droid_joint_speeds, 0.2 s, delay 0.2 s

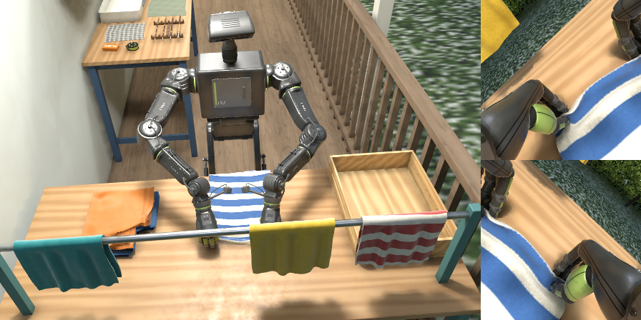R joints 82 23 -104 67 62 -42 52, 644 -101 815, -2 5 -100, 99 17 -1, 10, tips 15 24 123, 21 48 124, 4 50 125, -13 47 122, -28 49 110. L joints 66 20 -73 65 47 -56 39, 648 85 817, -2 -6 -100, -98 17 1, 4, tips 15 -35 125, 21 -53 127, 4 -54 127, -13 -49 122, -28 -49 109. Torso joints 392. Base. Camera 1667 -25 2119, -75 2 -66, 6 100 -3

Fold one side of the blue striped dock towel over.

[-0.01, -0.01, 0.00, -0.02, 0.01, 0.01, -0.02, 1.00, 0.015, 0.142, -0.064, -0.010, -0.077, -0.039, 0.005, -0.041, -0.025, 0.000, 0.000, 0.000, 0.000, 0.000, 0.000, 0.00, -0.01, 0.00, -0.03, 0.01, 0.01, -0.01, 1.00, 0.021, -0.117, -0.084, -0.005, 0.064, -0.041, 0.003, 0.037, -0.026, 0.000, 0.000, 0.000, 0.000, 0.000, 0.000, 0.000, 0.000, 0.000, 0.00]
